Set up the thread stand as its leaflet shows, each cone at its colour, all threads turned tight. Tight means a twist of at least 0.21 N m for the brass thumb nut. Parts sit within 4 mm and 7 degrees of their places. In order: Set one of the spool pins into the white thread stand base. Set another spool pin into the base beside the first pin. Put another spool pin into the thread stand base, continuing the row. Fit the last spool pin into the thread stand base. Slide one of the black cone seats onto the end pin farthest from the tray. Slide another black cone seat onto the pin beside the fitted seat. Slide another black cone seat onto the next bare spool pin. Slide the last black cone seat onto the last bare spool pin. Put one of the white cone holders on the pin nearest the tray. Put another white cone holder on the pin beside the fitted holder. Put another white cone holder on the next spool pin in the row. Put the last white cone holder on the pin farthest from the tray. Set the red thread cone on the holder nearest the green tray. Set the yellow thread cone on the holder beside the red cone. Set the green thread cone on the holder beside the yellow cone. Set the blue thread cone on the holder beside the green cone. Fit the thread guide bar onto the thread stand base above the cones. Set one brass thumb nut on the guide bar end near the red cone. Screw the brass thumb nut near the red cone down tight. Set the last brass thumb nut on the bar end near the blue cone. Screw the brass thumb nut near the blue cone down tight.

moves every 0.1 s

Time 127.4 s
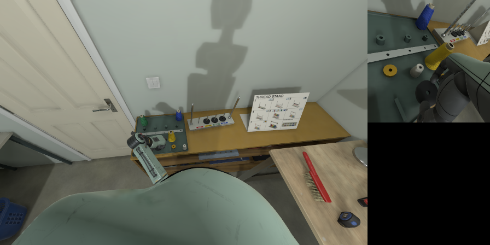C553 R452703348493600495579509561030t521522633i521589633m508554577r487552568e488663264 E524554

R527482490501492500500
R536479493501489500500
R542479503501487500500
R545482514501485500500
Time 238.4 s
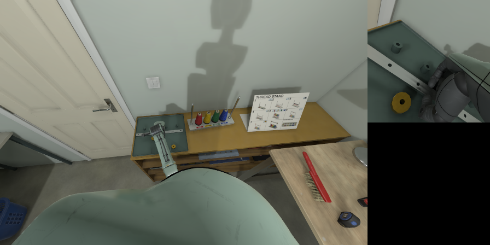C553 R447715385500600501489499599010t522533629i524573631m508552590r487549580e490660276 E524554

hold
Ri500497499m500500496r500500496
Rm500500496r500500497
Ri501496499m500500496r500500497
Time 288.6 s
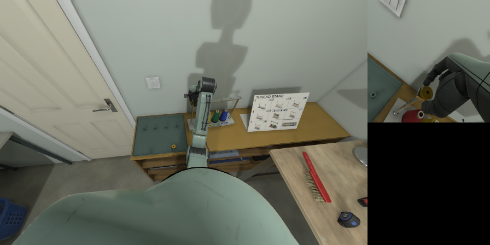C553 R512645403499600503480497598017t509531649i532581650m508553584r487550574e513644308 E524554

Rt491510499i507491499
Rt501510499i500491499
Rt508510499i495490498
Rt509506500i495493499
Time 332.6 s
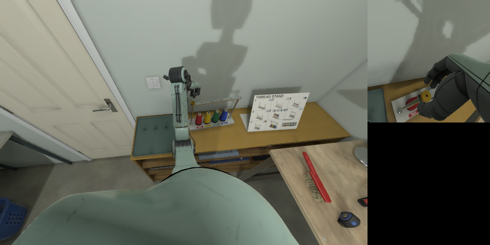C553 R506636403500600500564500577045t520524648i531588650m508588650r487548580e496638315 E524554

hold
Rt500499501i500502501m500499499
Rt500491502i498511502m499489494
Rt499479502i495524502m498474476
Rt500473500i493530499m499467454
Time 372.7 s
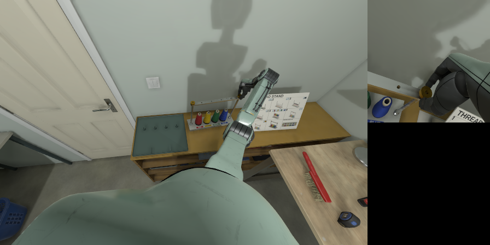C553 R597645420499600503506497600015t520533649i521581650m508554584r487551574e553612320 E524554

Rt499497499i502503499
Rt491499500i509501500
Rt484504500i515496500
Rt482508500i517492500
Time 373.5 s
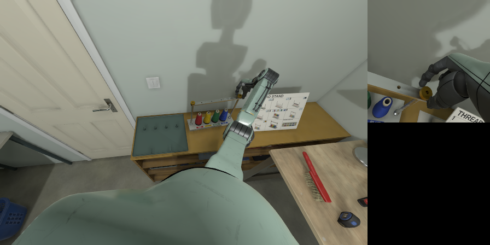C553 R597645420499600503506497600002t502542649i539572650m508554584r487551574e554612320 E524554

Rt509505500i495494499
R500500500i495495498
Rt510504500i494495498
Rt510504499i493495498
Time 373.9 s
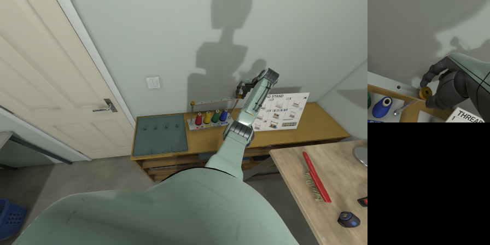C553 R597645420499600503506497600004t505540649i536574650m508554584r487551574e554612320 E524554

Rt512504498i492495497
Rt513505498i492495498
Rt513506497i492494497
Rt511508498i493493498
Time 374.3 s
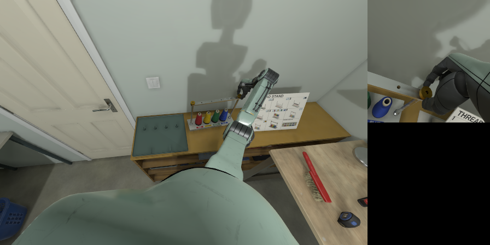C553 R597645420499600503506497600012t514535649i526578650m508554584r487551574e553612320 E524554

Rt509509498i495492498
Rt504499500i497501500
Rt502496500i499504500
Rt500496500i500505500
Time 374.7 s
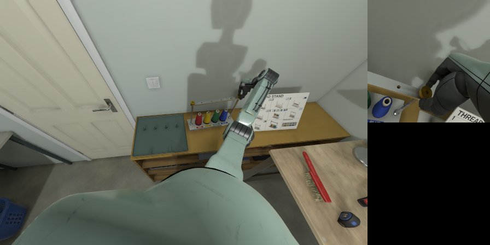C553 R597645420499600503506497600015t520532649i521581650m508554584r487551574e554612320 E524554

Rt495498500i506503500
Rt487502500i513498500
Rt482507500i517493500
Rt484509500i514491500
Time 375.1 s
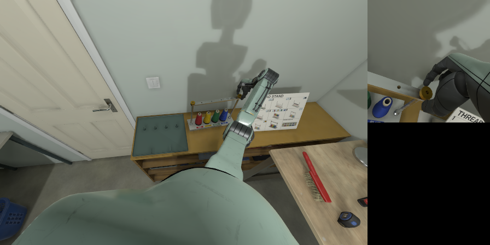C553 R597645420499600503506497600016t509532649i533581650m508554584r487551574e553612320 E524554

Rt493510499i506491499
Rt503510499i499491498
Rt508511499i494490498
Rt509506500
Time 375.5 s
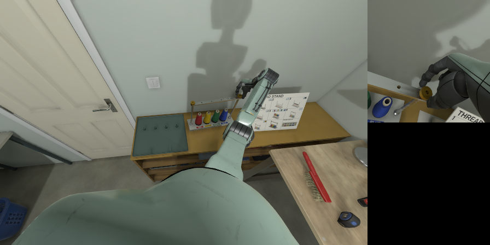C553 R597645420499600503506497600001t503542649i538572649m508554584r487551574e554612320 E524554

Rt508505500i495494499
Rt509504500i495495498
Rt510504499i494495498
Rt511504498i492495497
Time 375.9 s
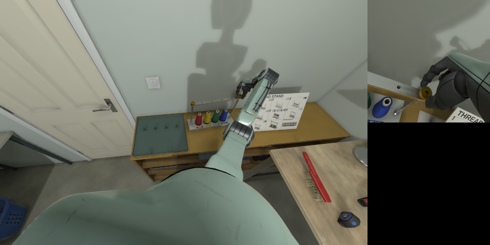C553 R597645420499600503506497600005t506540649i535574650m508554584r487551574e554612320 E524554

Rt513505498i492495497
Rt513506498i492494497
Rt512507498i493493498
Rt510508498i494492498
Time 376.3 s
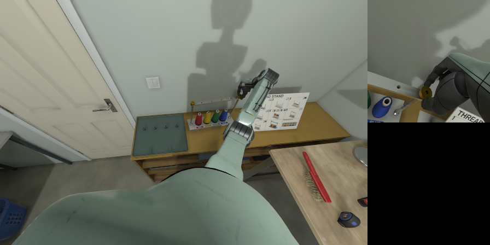C553 R597645420499600503506497600012t515535649i525579650m508554584r487551574e553612320 E524554

Rt505500500i495501500
Rt503497500i498503500
Rt502496500i500505500
Rt498497499i504503499
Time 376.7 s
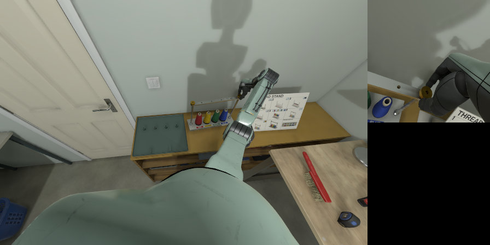C553 R597645420499600503506497600017t520532649i521582650m508554584r487551574e554612320 E524554

Rt490500500i510500500
Rt483505500i516495500
Rt483509500i516492500
Rt490510500i510491500
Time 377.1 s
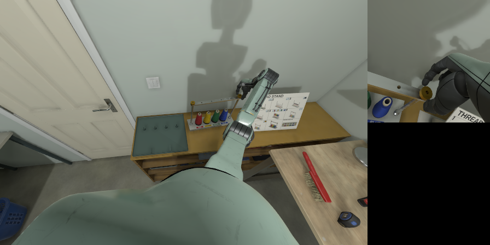C553 R597645420499600503506497600013t505534649i537579650m508554584r487551574e553612320 E524554

Rt499510499i501491499
Rt506510499i495490498
Rt508509499i494490498
Rt508505500i495494499
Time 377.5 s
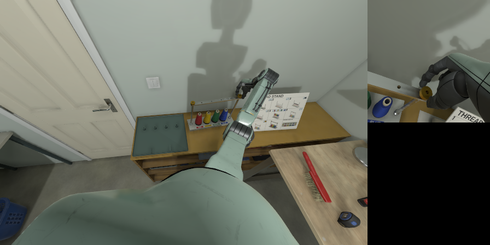C553 R597645420499600503506497600001t503542649i538572650m508554584r487551574e553612320 E524554

R500500500t509504500i495495498
Rt510504499i494495497
Rt511504499i493496498
Rt512505498i492495498
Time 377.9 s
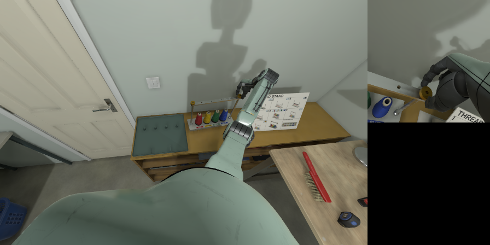C553 R597645420499600503506497600007t507539649i534575650m508554584r487551574e554612320 E524554

Rt512505498i491495498
Rt512507498i492494498
Rt511508498i493493498
Rt509509498
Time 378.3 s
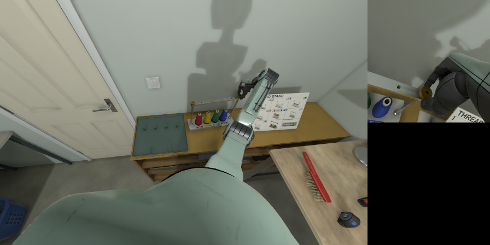C553 R597645420499600503506497600013t517534649i523579650m508554584r487551574e553612320 E524554

Rt504499499i498502499
Rt501496499i499505499
Rt499496500i501504500
Rt493498500i507502500
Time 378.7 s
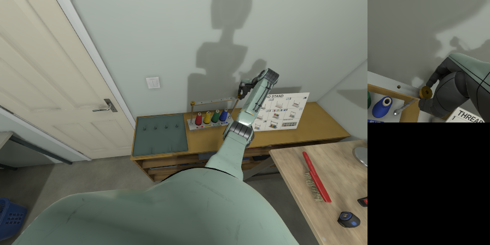C553 R597645420499600503506497600018t520531649i521583649m508554584r487551574e553612320 E524554

Rt486503500i514497500
Rt482508500i517492500
Rt487510500i513491500
Rt495510500i505491500
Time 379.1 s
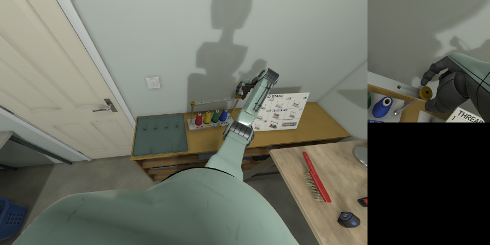C553 R597645420499600503506497600010t502536649i539577650m508554584r487551574e553612320 E524554

Rt503510499i497491498
Rt507510499i494490498
Rt509506500i495493499
Ri495494499
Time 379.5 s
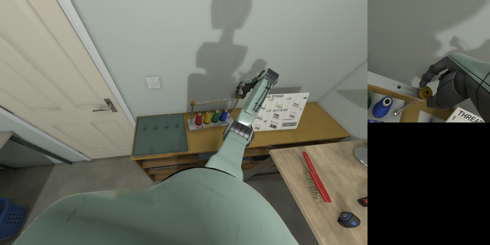C553 R597645420499600503506497600001t503542649i538572650m508554584r487551574e554612320 E524554

Rt509504500i494495498
Rt510504499i493495497
Rt512504498i493495497
Rt513505498i492495497
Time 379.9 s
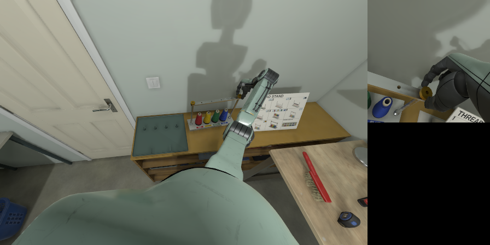C553 R597645420499600503506497600008t508538649i532576650m508554584r487551574e554612320 E524554

Rt513506498i492494498
Rt512508498i493493498
Rt510509498i495492498
Rt505499499i496501499
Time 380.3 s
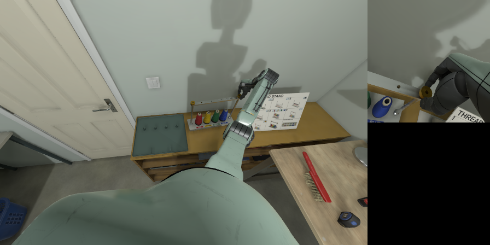C553 R597645420499600503506497600013t518534649i523579650m508554584r487551574e553612320 E524554

Rt503497499i498504499
Rt501496500i500504500
Rt495497500i504503500
Rt488501500i512499500
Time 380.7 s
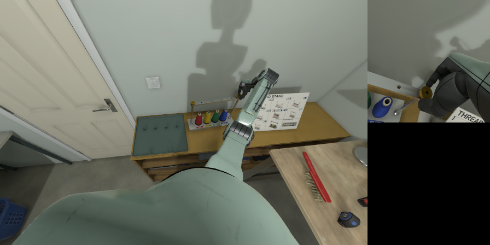C553 R597645420499600503506497600019t520530649i522583650m508554584r487551574e554612320 E524554

Rt482506500i516494500
Rt484509500i516491500
Rt492510500i508491500
Rt501510499i500491499
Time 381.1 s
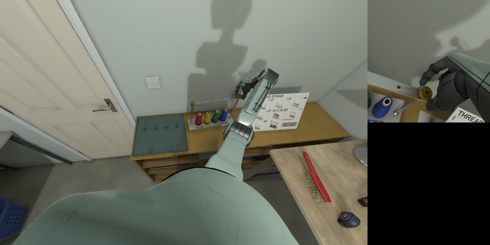C553 R597645420499600503506497600008t501538649i540575650m508554584r487551574e553612320 E524554

Rt507511499i494490498
Rt509507500
Rt508505500i495494499
R500500500t509504499i495495498
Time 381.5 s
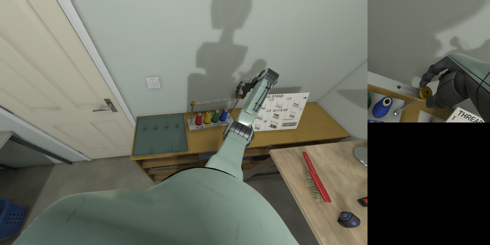C553 R597645420499600503506497600002t504541649i537572650m508554584r487551574e554612320 E524554

Rt510504499i494495498
Rt511504498i493495497
Rt512505498i492495497
Rt512506498i491495497
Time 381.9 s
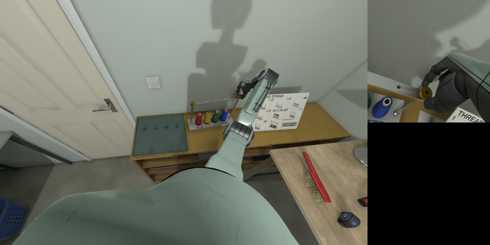C553 R597645420499600503506497600009t510537649i531576650m508554584r487551574e553612320 E524554

Rt512507498i492494498
Rt511508498i494493498
Rt506500500i495500500
Rt503498500i497502500
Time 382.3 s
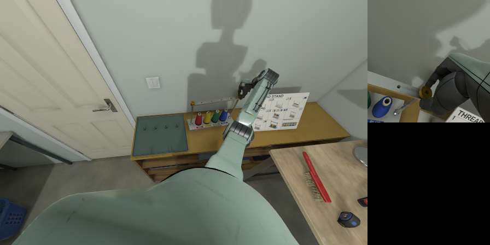C553 R597645420499600503506497600013t519534649i522580650m508554584r487551574e553612320 E524554

Rt502496500i499504500
Rt498497500i502504500
Rt491499500i509501500
Rt484504500i515496500
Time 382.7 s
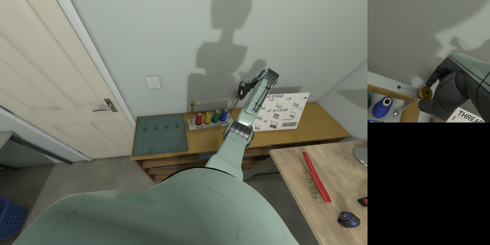C553 R597645420499600503506497600019t518530649i523584650m508554584r487551574e554612320 E524554

Rt483508500i517492500
Rt488510499i511491499
Rt497510499i503491499
Rt505510499i496490498
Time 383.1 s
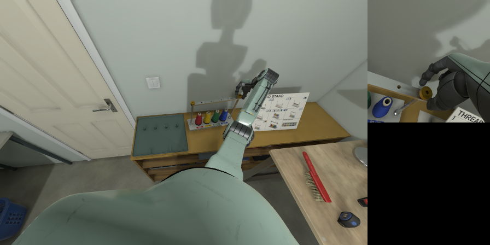C553 R597645420499600503506497600005t501540649i540574649m508554584r487551574e554612320 E524554

Rt508510499i494490498
Rt508506500i495494499
Rt508504500i495495499
Rt510504500i494495498
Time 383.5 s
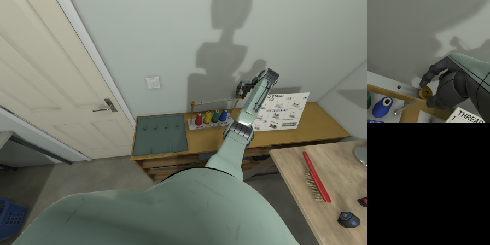C553 R597645420499600503506497600003t504541649i537573650m508554584r487551574e554612320 E524554

Rt511504499i493495498
Rt512504498i492495497
Rt513505498i492495497
Rt512507498i492494498
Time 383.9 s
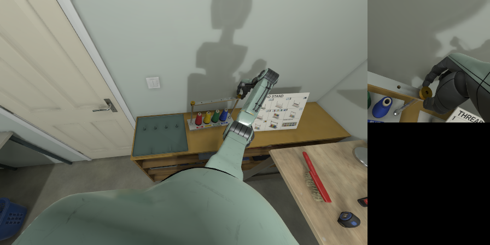C553 R597645420499600503506497600010t511536649i529578650m508554584r487551574e553612320 E524554

Rt511508498i493493498
Rt509509498
Rt504499500i497501500
Rt502496500i499504500
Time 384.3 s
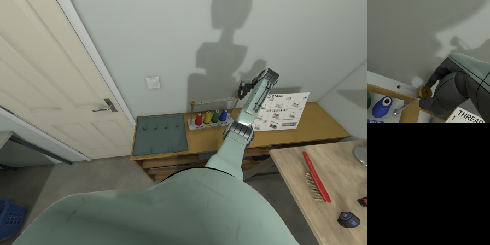C553 R597645420499600503506497600013t520534649i521580650m508554584r487551574e553612320 E524554

R499500500i500504500
Rt495498499i506503499
Rt487502500i513498500
Rt482507500i517494500
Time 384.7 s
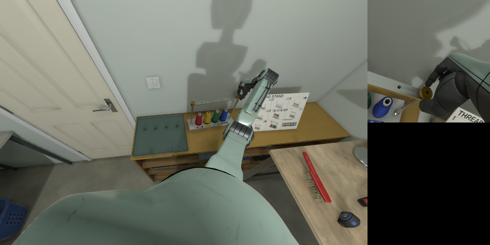C553 R597645420499600503506497600018t515531649i527583650m508554584r487551574e554612320 E524554

Rt484509500i514491500
Rt493509499i506491499
Rt502510499i498491499
Rt508510499i495490498
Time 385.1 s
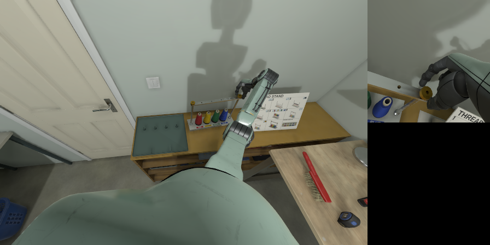C553 R597645420499600503506497600003t502541649i539573649m508554584r487551574e553612320 E524554

Rt509506500i495493499
hold
Rt509504500i494495498
Rt510504499i493495497
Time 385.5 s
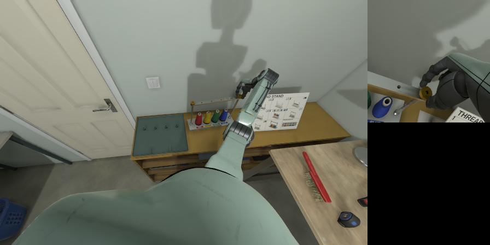C553 R597645420499600503506497600003t505541649i536573650m508554584r487551574e553612320 E524554

Rt511504498i492496497
Rt512505498i492495497
Rt513506498i492494498
Rt512507498i493493498
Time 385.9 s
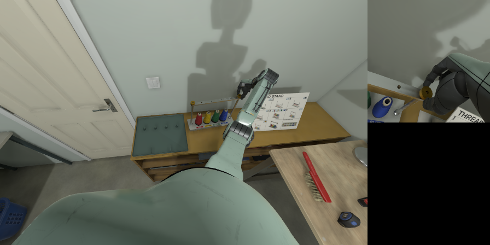C553 R597645420499600503506497600011t513536649i527578650m508554584r487551574e553612320 E524554

Rt510508498i494492498
Rt505500500i496500500
Rt503497500i498503500
Rt502496500i500505500
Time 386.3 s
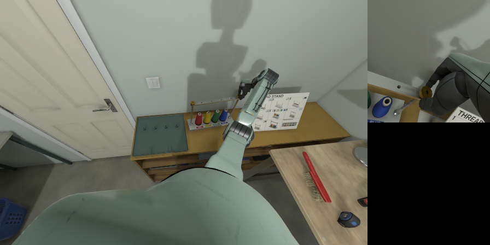C553 R597645420499600503506497600015t519533649i521580650m508554584r487551574e553612320 E524554

Rt498497500i504503500
Rt490500500i510500500
Rt483505500i516495500
Rt482509500i516492500
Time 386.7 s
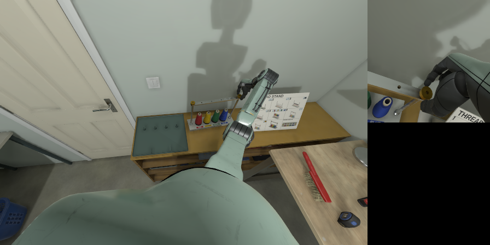C553 R597645420499600503506497600017t511531649i530582650m508554584r487551574e553612320 E524554

Rt490510499i510491499
Rt499510499i501491499
Rt506511499i495490498
Rt508509499i494491498
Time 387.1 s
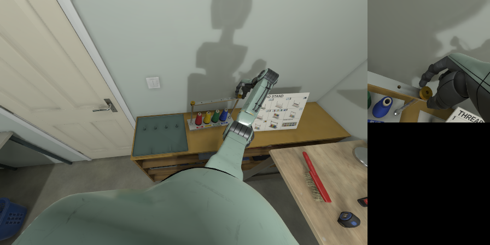C553 R597645420499600503506497600002t502542649i538572650m508554584r487551574e553612320 E524554

Rt508505500i495494499
Rt509504499i495495498
Rt510504499i494495498
Rt511504499i493495498
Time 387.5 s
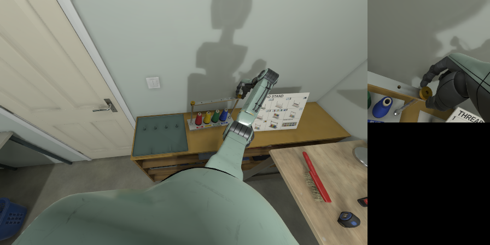C553 R597645420499600503506497600005t505540649i535574650m508554584r487551574e553612320 E524554

Rt512505499i492495498
Rt513506498i492495497
Rt512507498i492494498
Rt511508497i493493497
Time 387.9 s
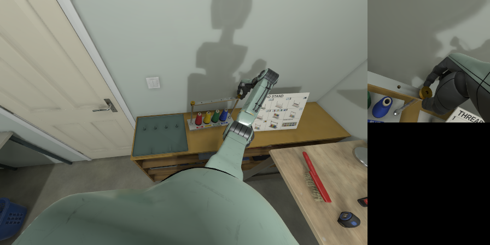C553 R597645420499600503506497600012t515535649i526579650m508554584r487551574e553612320 E524554

Rt509509498i496492498
Rt504498500i498502500
Rt502496500i500505500
Rt499496500i501504500
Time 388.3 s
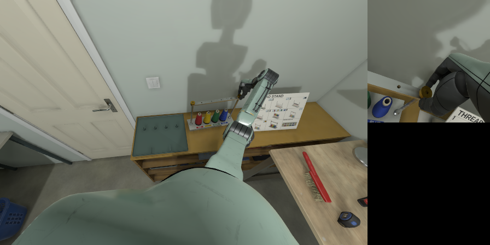C553 R597645420499600503506497600016t520532649i521581650m508554584r487551574e553612320 E524554

Rt493498500i507502500
Rt485503500i513497500
Rt482508500i517493500
Rt487510500i513491500
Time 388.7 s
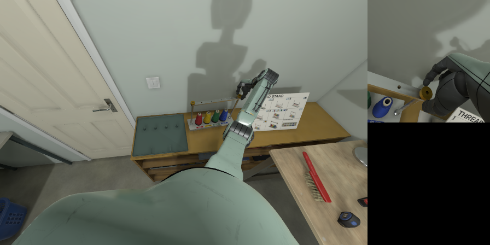C553 R597645420499600503506497600015t507533649i534581650m508554584r487551574e553612320 E524554

Rt495510499i505491499
Rt504510499i498490498
Rt508510499i494490498
Rt509506500i495493499
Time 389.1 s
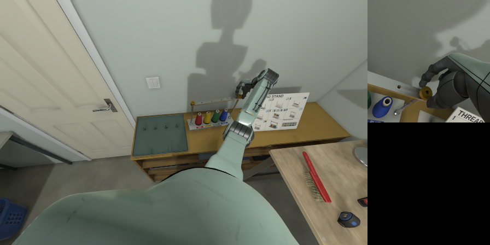C553 R597645420499600503506497600001t503542649i538572649m508554584r487551574e553612320 E524554

R500500500i495495499
Rt509504499i494495498
Rt510504499i493496498
Rt511504498i492496497
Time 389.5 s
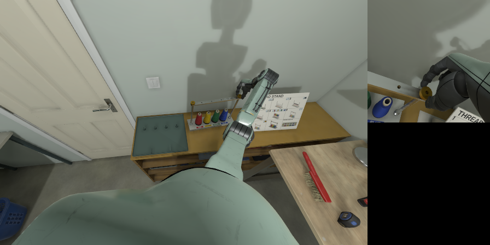C553 R597645420499600503506497600006t506539649i534575650m508554584r487551574e554612320 E524554

Rt513505498i492495497
Rt513506498i492494498
Rt512508498i493493498
Rt510509498i495492498
